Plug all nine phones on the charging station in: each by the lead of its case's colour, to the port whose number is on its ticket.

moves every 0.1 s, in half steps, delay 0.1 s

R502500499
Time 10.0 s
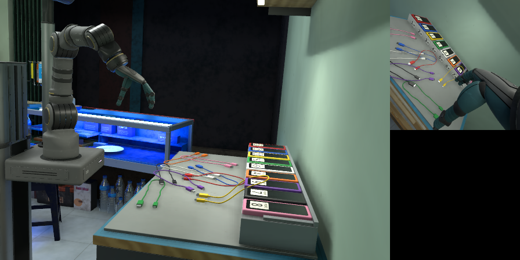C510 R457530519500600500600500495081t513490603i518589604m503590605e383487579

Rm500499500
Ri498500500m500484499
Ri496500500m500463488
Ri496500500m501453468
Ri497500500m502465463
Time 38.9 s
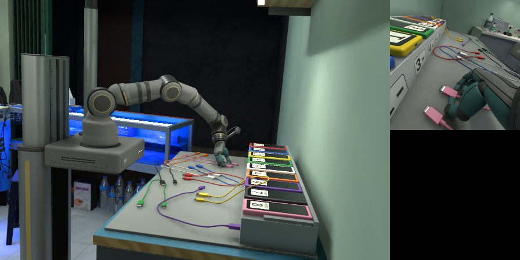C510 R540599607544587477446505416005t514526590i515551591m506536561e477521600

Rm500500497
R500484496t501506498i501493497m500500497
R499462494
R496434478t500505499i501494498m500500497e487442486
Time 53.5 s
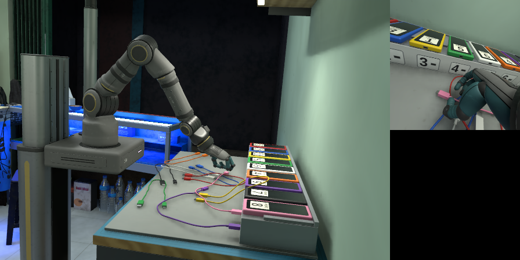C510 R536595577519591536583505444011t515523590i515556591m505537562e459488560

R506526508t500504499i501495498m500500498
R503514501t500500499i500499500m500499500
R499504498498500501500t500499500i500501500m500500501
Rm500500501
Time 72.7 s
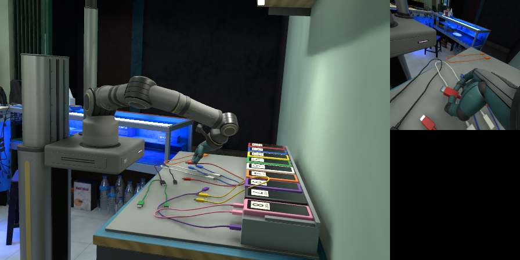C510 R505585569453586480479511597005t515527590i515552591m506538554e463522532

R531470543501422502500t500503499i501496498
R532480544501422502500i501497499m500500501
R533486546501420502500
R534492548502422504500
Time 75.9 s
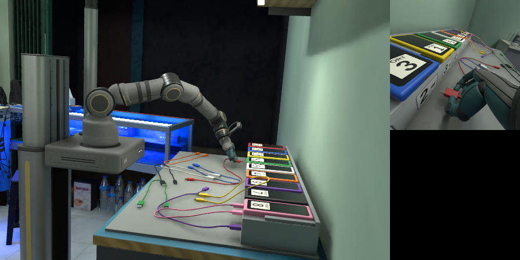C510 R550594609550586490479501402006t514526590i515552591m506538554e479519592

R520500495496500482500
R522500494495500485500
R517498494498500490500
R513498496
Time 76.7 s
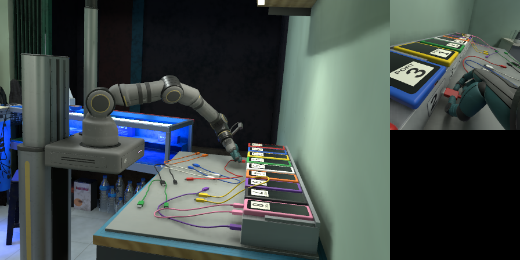C510 R555594608558581487479500402005t514527590i515552591m506538554e479522594

Rt501504499i500496499m500500501
Ri500496498
Rt502505499i501495498m500500499
Rt502507498i501493497m500500499
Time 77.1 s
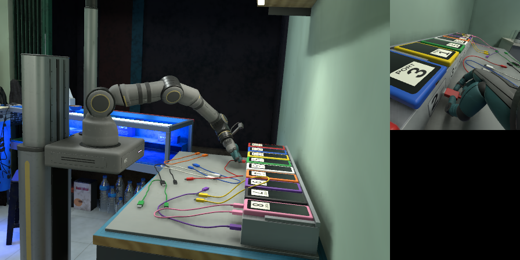C510 R555594608558580487479500402005t514527590i515552592m505538554e479522594

Rt502513494i502487493
R503498496500502500500t503520489i504481488
R505498496500506500500t504521487i505480486
R507498497502510499500t504522487
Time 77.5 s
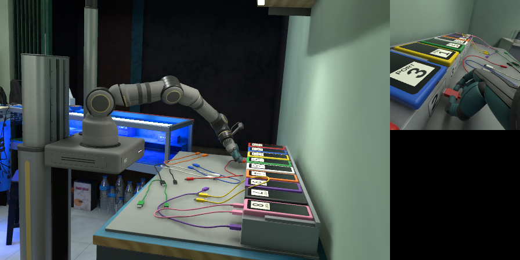C510 R555593608558580487478500403005t514527590i515551592m506538554e479523595

R510498498504512498500m500500499
R513498494506514499500
R514498493508516498500i505479486
R514500493510516498500
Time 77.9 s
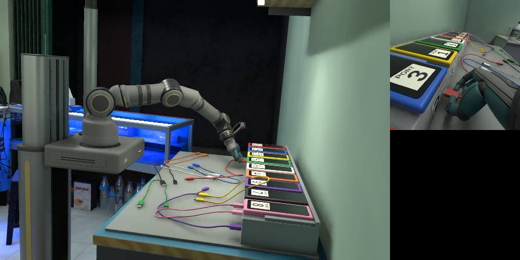C510 R556593608557581485470503405005t514527590i515551592m506538553e479526596

hold
hold
R506500495502502499500
hold
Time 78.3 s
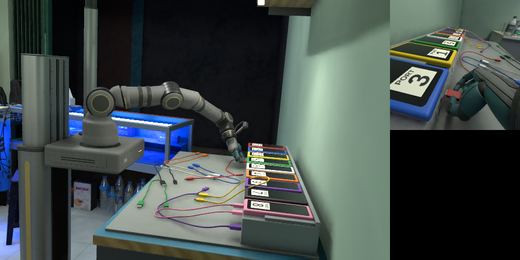C510 R557593608557580484466506406004t513527590i515551592m506538553e479528597

hold
R502500495t505518490i504482489
R500500496t502507497i502493497
R496500497501496502500t500499500i500501500
R492502497500492504500
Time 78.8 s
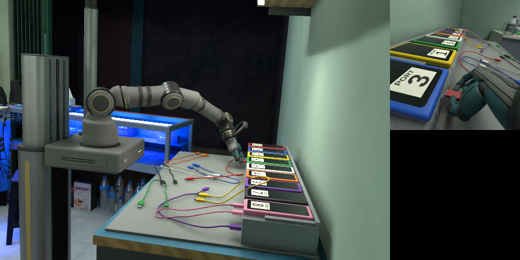C510 R557593608557580484465506406005t513527590i515551592m506538553e479527596

R486502498498486510500t500498500i499502500
R480502501496480515500t500497500i499503500
R476502500495476518500t499496501i499504500
R477502502496476515500t500497500i500503500
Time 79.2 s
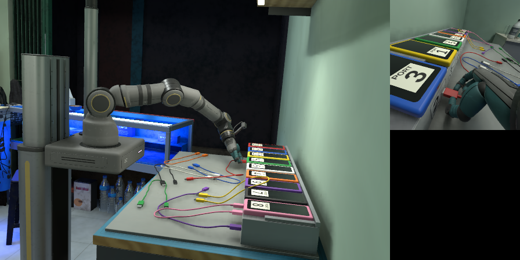C510 R555594609554584488474503404009t513524590i514554592m506538553e479523594

R482502500498484510500t501499500m500499503
Rm500500505
Ri500500499m500500505
R500498500501500502500m500500505
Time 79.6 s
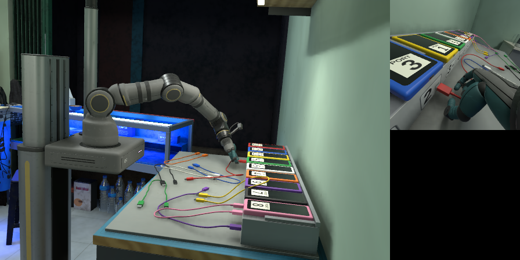C510 R552594609550586492483500402012t513522590i515557592m506537556e479520592

Rt501500500m500500504
Rm500500504
Rt501503500i500497500
R499500498t501505500i501495500
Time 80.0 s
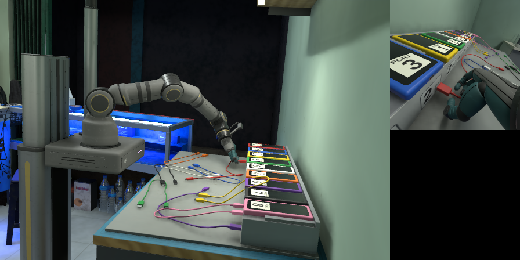C510 R552594609549587492483501402012t514522590i514556591m506537562e479520592

R500500500498498501500
Rt500503500i500495500
R502500499i500495500
Rt500501500i501495500
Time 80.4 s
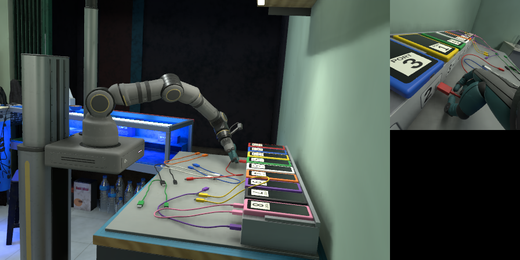C510 R552594609549587491483500401004t515527591i515550592m506537562e479520592

Rt500502500i501495500
R502498499t500503500i501495500
R504498498t500504500i500496500
R505498497t500500499i500499500
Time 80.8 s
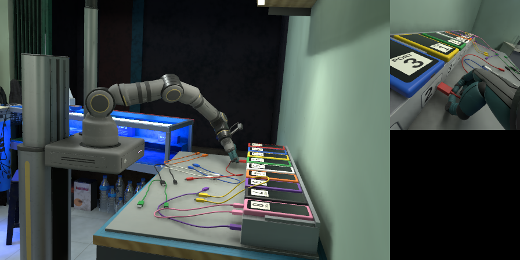C510 R552595609549587491483500401000t515529591i516545592m506537562e479521593

R509498496502502499500t501505497i501495497m500500499
R511500495504506498500t501509495i502491494m500500497
R514498493505510497500t501512494i502489493
R516500492508512498500m500500497
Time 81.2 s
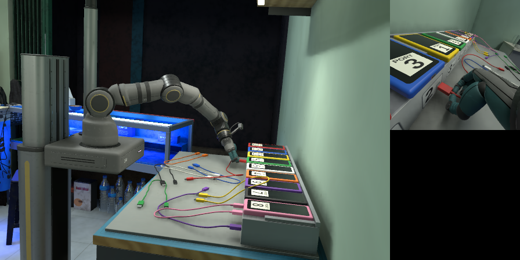C510 R552594609549587491481501402000t515530589i516544591m506537560e479522593

R519500493508512498500m500500497
R521500492508512498500
R523500493508512498500m500500497
R523500491508512498500
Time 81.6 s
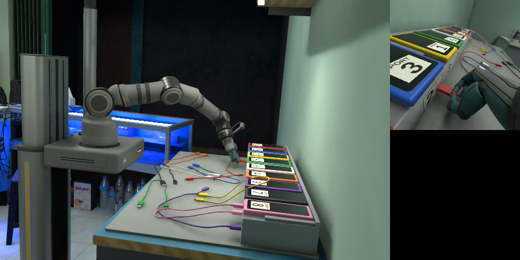C510 R553594609549587491474505404000t514532589i516544591m506537557e479524593

R522500494508512498500
Rm500500498
hold
R519498493
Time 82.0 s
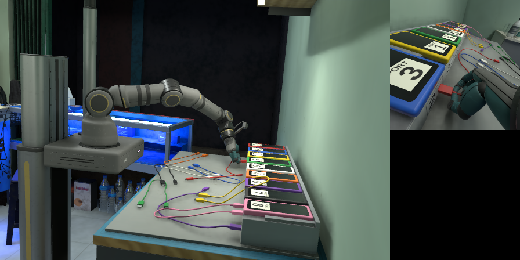C510 R554595609549587492468509406000t513533588i516545591m506537555e480526594

Rm500501498
hold
Rm500500499
R509498496t503503499i501494497m500499502
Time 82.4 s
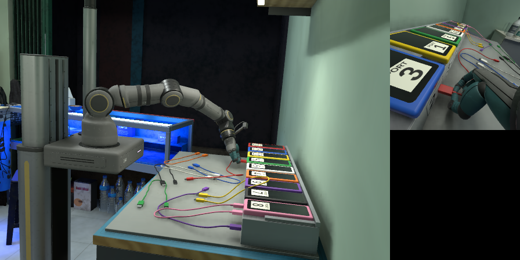C510 R554595609549587492468509406000t513534588i516545591m506538552e480525594

R501498497t502494501i499504500m500499505
Rt502488503i499511501m500498507
R497496499t502487503i499512501m500499507
R485486501t502488503i499510501m499500505
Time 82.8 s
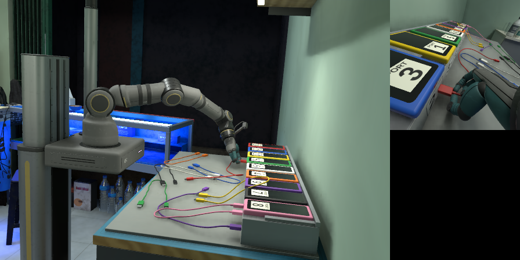C510 R554594609550586492468509406007t513526589i515555592m506536560e480524593

R469474504i499504500
R457460503500486500500t500499500
R457454498498468501500i500499500
R463454493498446501500
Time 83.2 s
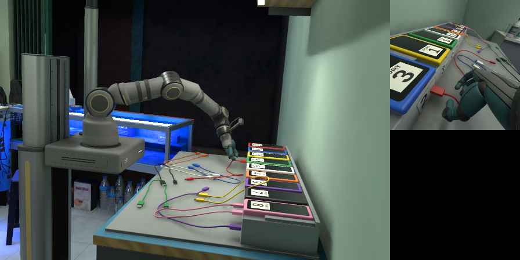C510 R548589610550586496476509403015t514520591i514558592m505536562e478513588

R471458490496432502500
R474460488498424501500
R475464485496422502500
R472468482497422499500
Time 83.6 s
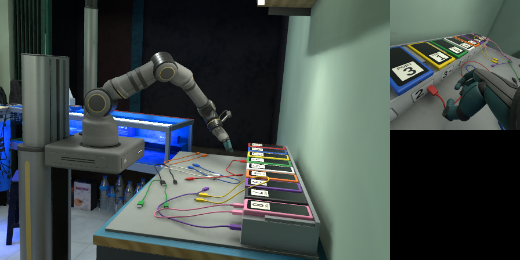C510 R542581609547587518525507403014t514520591i514558592m505536562e470497578

R467474482497420499500
R464480480497420499500
R462486480497422499500
R462490480497422499500
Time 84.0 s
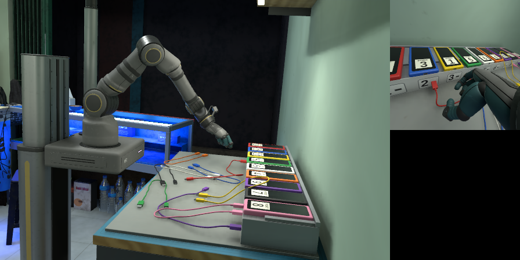C510 R537578606536587535563505422014t514520591i514558592m505536562e458485569

R462494480499422498500e444468458
R461498479500420500500e455482446
R459502480500420500500e466500428
R460506481500420500500e476518407
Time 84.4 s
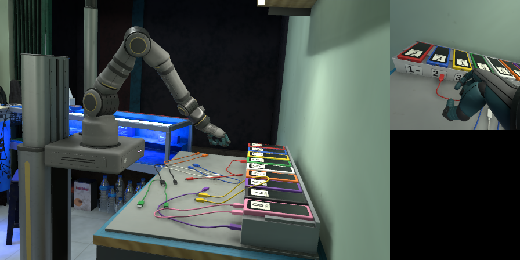C510 R529577603517587547592504461014t514520591i514558592m505536562e449481560

R462510480499422498500
R466512481501422497500
R469514482503422496500
R473518484503420496500
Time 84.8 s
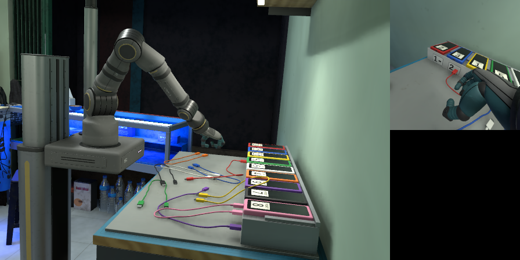C510 R522579601494587549600502508014t514520591i514558592m505536562e447488543

R473524486503422496500
R473530486502426499500
R473534486502432499500
R472540489502450499500
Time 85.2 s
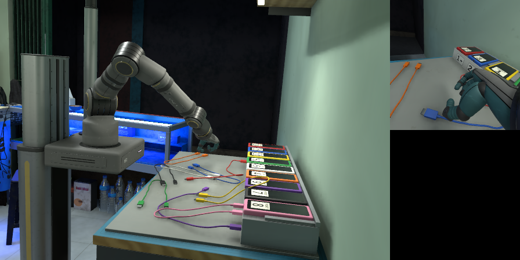C510 R516584598474587542586501551014t514520591i514558592m505536562e450499533

R474544488502470499500
R480534492
hold
hold
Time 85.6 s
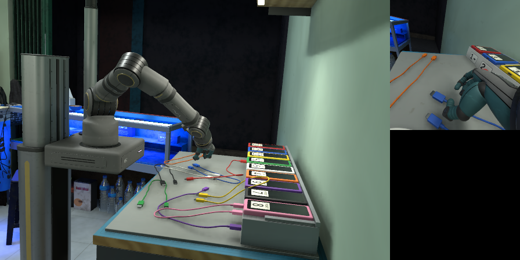C510 R512590596469587539578500562014t514520591i514558592m505536562e452505530

hold
R494510512495508504500
R489520523493516508500
R484532532493522512500
R485534529493524512500
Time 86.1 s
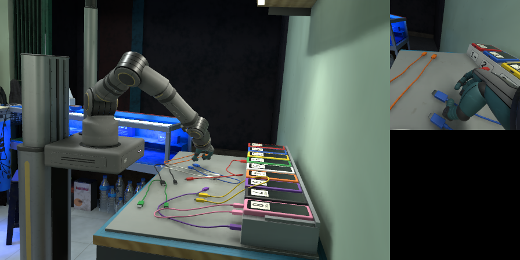C510 R511593599469587539582504558014t514520591i514558592m505536562e454503533

R489536519495518509500
R494530510
R497520504
hold
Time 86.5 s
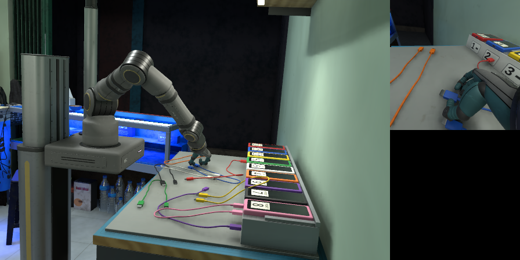C510 R509599602468586540587509549014t514520591i514558592m505536562e456504535

R497504499
Rt500501499
hold
hold
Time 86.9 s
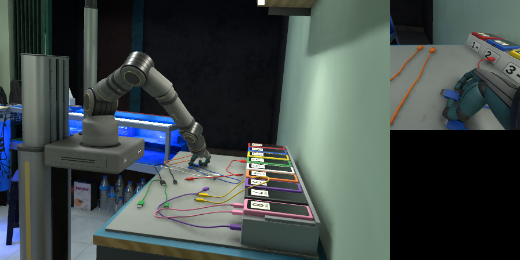C510 R509599602469586540587509549014t514521590i514558591m505536562e456504535

hold
hold
Rt500501501i500499501
Rt500505501i500496501
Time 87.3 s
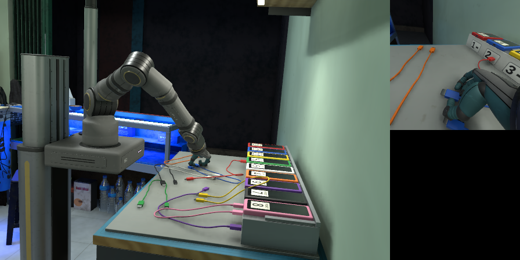C510 R509599602469586540587509549013t514521590i515558591m505536562e456504535

R500502500
Rt500504500i500495500
R497502499i500495500
Ri500495500
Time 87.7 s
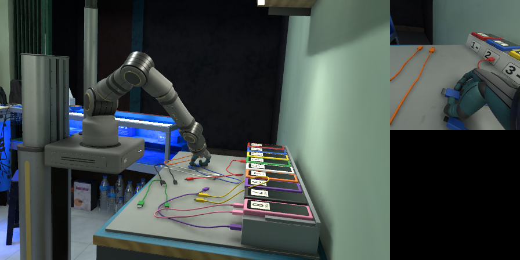C510 R510599602469586540587509549007t514526591i515555592m505536562e456504535

Rt500501500i501495500
Rt500499499i500499499
Rt500502498i500497498m500500499
Rt501505497i501494497m501500497
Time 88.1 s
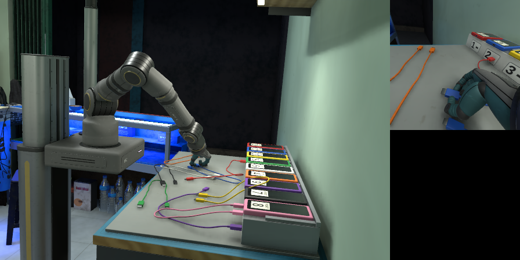C510 R509599602469586540587509549006t514525591i515553591m505536562e456504535

Rt501506497
Rt501504499m500500497
Rt500502500i500497500m500500497
R502484499
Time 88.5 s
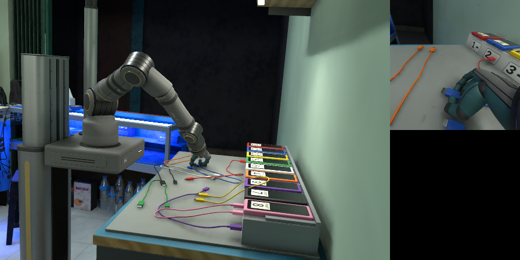C510 R509599602468586540587509549005t515526590i515552591m505536558e456504535

R505464497500502500500i500497499m500500497
R509448496500518500500
R512446492499536498500t500504499i501496499m500501498
R515450490501556497500
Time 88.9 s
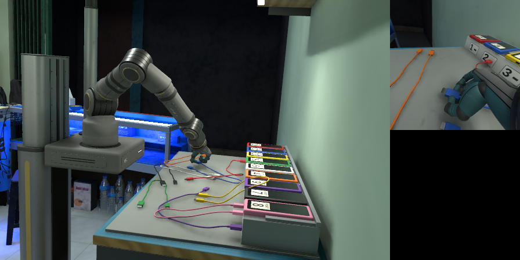C510 R511592602472586542591509541005t515526590i515551592m505537555e452498536

R519454489501568497500
R523460487501574497500
R524464484501578497500i501495497
R529470482501578497500t500505498
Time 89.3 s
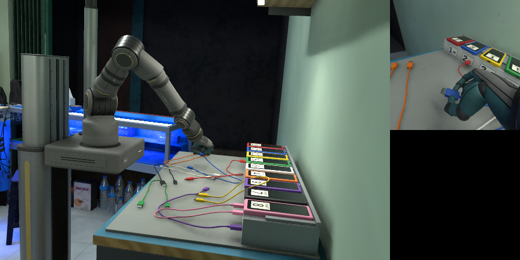C510 R514585600491587549600508505005t515527590i515551592m505537554e446488542

R533476480498578496500i501494497m500500499e495460564
R537484480498578496500t500506497i501493496e509470566
R539490479498578496500t500507497e521482563
R539496479499578498500t500508497i501492496e534496553
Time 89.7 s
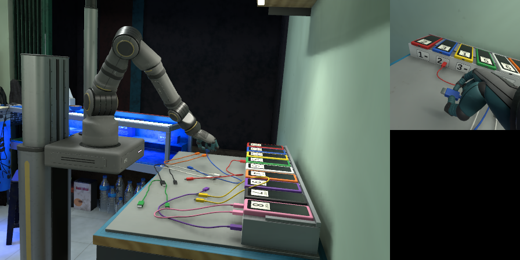C510 R521581597516587547591506458005t515527590i515551592m505537554e447482553

R541502478499578498500
R539510479497578499500m500501499
R537516480496578497500
R534524484497578499500
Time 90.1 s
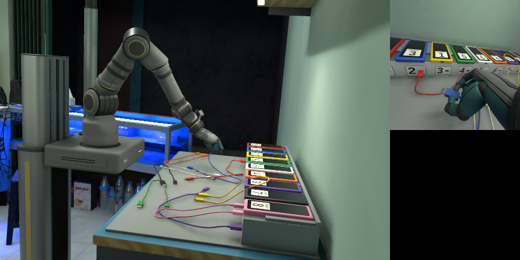C510 R530582592539586531556504418005t515527591i515551592m505538553e455485560

R531532485497578499500
R528536489496578500500e577572532
R528536489496576500500t500506497i501493496
R533532491496572500500t500504498i501495497
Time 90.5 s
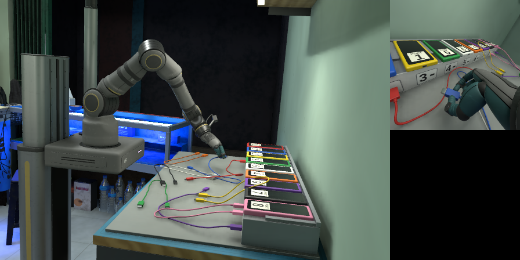C510 R535587590549587511518503402005t515527591i515551592m505538553e469497565

R538528491497564499500
R544524490497546499500t500506498i501494497
R549520488497526499500i501493497
R541514489t501507497i502493496
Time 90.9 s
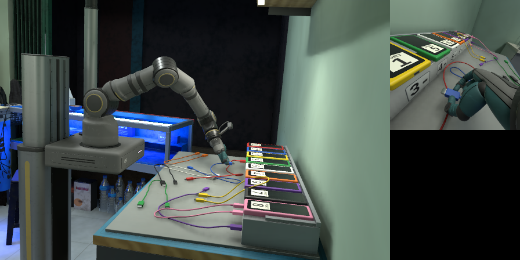C510 R542592587549587492482501402006t515526590i515551592m505538553e477509572

R523506493t501508497i502492496
Rt500507497i501493496
Rt500504499i500495498
Rt500503499i500496498m500499501
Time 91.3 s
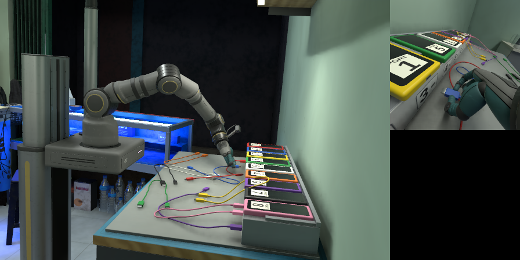C510 R546594587549587490480500402006t515527590i515551592m505538553e478511573

hold
R513498496501506497500
R531498492499514498500m500500501
R534500493499514498500
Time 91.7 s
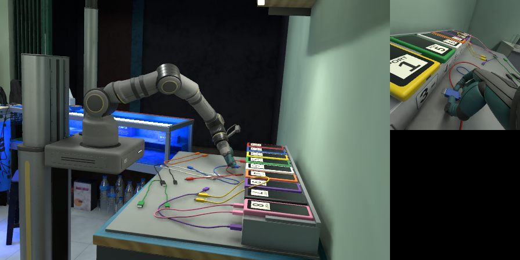C510 R548593586550586488477500403005t515526591i515551592m505537554e479513574

R526500494m500500501
R513498496
R509498496
hold
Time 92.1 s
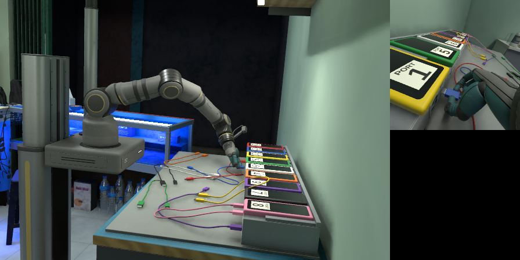C510 R551594585549586486473500404005t515526591i515551592m505537554e480516575

hold
Rt500504499
R502500499t500505498i501495497m500500499
Ri501494497
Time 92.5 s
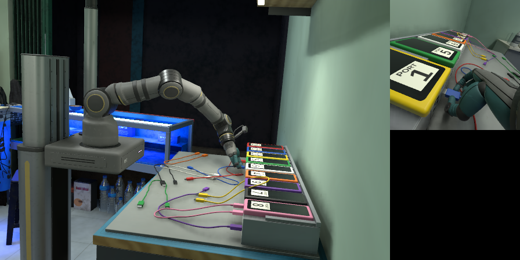C510 R552594585549586486473500404005t515526590i515551592m505537554e480516575

Rt501506498i502493496
Rt501507497i502492496m500500499
hold
hold
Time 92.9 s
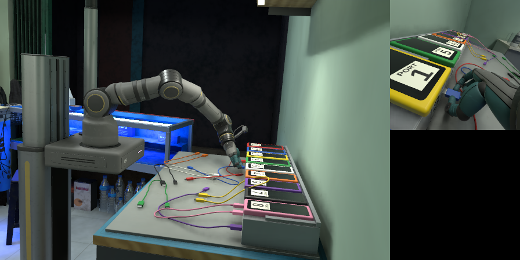C510 R552594585549586486473500404005t515527590i516551591m505537553e480516575

hold
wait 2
Rt502513494i502487492m500500501
R504500498499502498500t503520489i503481487
R505498497499506498500
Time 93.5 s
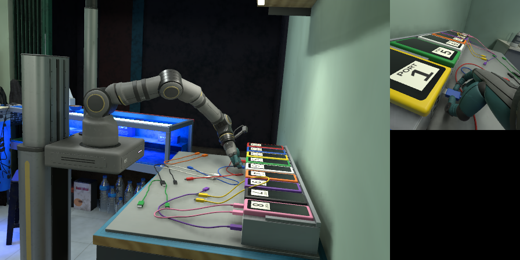C510 R552594585549586486473500404005t515527590i515551591m505537553e480516576

R507498497502510499500t503517492i504484490m500501499
R509498496504514498500t503519490i504482488
R511500495505516497500t504521488i505481486m500500499
R513500494505518497500t504522487i505480485
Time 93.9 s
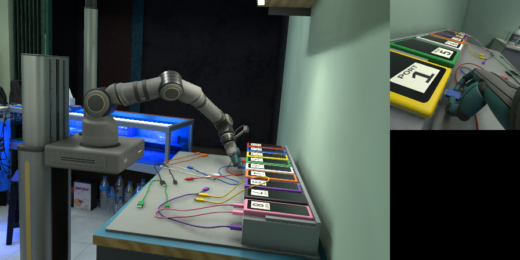C510 R552593585549586484467501405005t514527590i515551591m505538553e480518577

R514500493507516497500
R511500495506512499500
R508500494
hold
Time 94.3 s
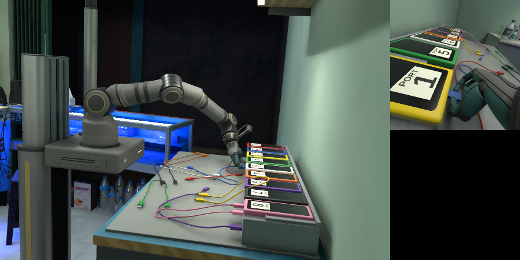C510 R554593585549585483460505409005t511527590i515551591m505538553e481520578

hold
R504500494t506517491i504484490
R500500496t502506497i501494497
R496502495500496500500t500499500i500501500
R491502495498490501500
R483502497497480504500t500498500i500503500
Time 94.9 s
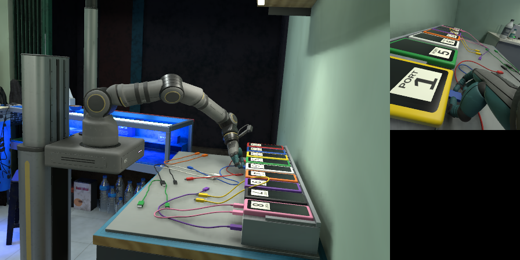C510 R553593585549585483460505408006t511526590i515551591m505538553e481519577

R476502500495470504500t500497500i500503500
R472504502495466504500t500497500
R473504504495468504500
R481504502497480504500t501499500i500502500m500499503
